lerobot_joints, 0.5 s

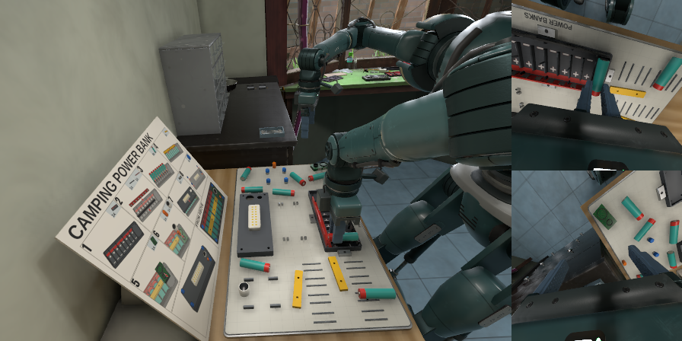R joints 109 75 -114 125 -89 83 -111, 353 -313 137, 0 0 -100, 35 94 0, 110. L joints 105 24 -126 116 -90 58 -93, 364 88 51, 0 0 -100, 1 100 0, 17. Torso joints 342. Base. Camera 530 539 499, 0 -86 -52, -100 3 -5
{"right_j1.pos": 109.4, "right_j2.pos": 75.4, "right_j3.pos": -114.0, "right_j4.pos": 125.4, "right_j5.pos": -88.9, "right_j6.pos": 83.1, "right_j7.pos": -110.6, "right_grip.pos": 100, "left_j1.pos": 104.6, "left_j2.pos": 24.1, "left_j3.pos": -125.7, "left_j4.pos": 115.8, "left_j5.pos": -90.1, "left_j6.pos": 57.8, "left_j7.pos": -93.0, "left_grip.pos": 15, "t1.pos": 341.9, "forward.pos": 0.0, "left.pos": 0.0, "turn_left.pos": 0.0}

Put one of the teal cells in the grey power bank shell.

{"right_j1.pos": 109.4, "right_j2.pos": 75.4, "right_j3.pos": -114.0, "right_j4.pos": 125.4, "right_j5.pos": -88.9, "right_j6.pos": 83.1, "right_j7.pos": -110.6, "right_grip.pos": 100, "left_j1.pos": 102.5, "left_j2.pos": 23.4, "left_j3.pos": -126.7, "left_j4.pos": 114.7, "left_j5.pos": -92.3, "left_j6.pos": 56.6, "left_j7.pos": -92.3, "left_grip.pos": 29, "t1.pos": 342.0, "forward.pos": 0.0, "left.pos": 0.0, "turn_left.pos": 0.0}
